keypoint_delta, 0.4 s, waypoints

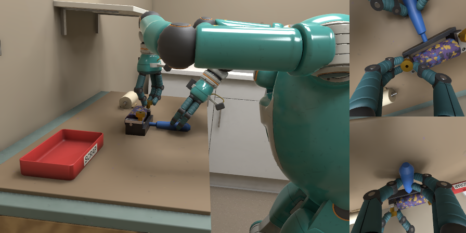R 27 275 854, -55 83 -12, -10 -21 -97, 18, tips 0 -19 145, 12 19 146, -12 15 145. L -69 230 924, 1 100 -1, -59 0 -81, 17, tips 0 18 145, 12 -16 146, -12 -17 146. Base. Camera 309, 2 29 96, 100 -7 0

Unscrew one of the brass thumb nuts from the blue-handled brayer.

R500500500498497485501503514t500510496i500488496m500496499 L502500500516499486481499513t500504501i500496500m500496500 B500500500
